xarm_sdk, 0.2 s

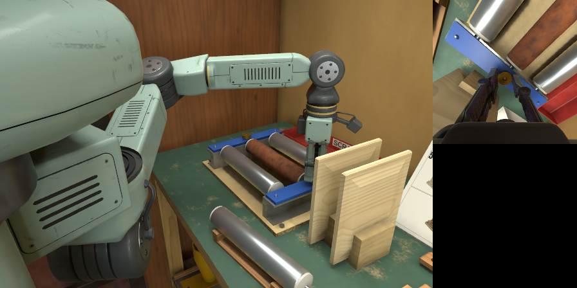R 718 -66 93, 0 0 -100, 93 36 0, 28. Base. Camera 104 -343 477, 65 64 -42, 68 -73 -6
arm.set_servo_cartesian([717.6, -66.1, 93.3, -179.9, 0.1, 111.3])
arm.set_gripper_position(197)
base.move(0.0, 0.0, 0.0)

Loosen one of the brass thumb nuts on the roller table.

arm.set_servo_cartesian([717.1, -65.6, 93.3, -179.9, 0.1, 140.7])
arm.set_gripper_position(0)
base.move(0.1, 0.0, 0.0)
